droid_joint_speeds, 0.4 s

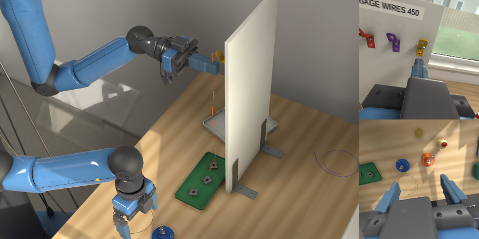R joints -29 27 79 0 -107 29, 531 32 201, 0 0 -100, 0 -100 0, 94. L joints 31 -7 131 45 -43 -36, 541 363 451, 100 3 0, 3 -100 0, 0. Torso joints 790. Base. Camera 1083 -444 1298, -44 53 -72, 81 58 -7

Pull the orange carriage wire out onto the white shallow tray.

[0.00, 0.00, 0.00, 0.00, 0.00, 0.00, 0.00, 0.08, -0.14, 0.06, 0.16, 0.01, -0.16, 1.00, 0.000, 0.000, 0.000, 0.000]
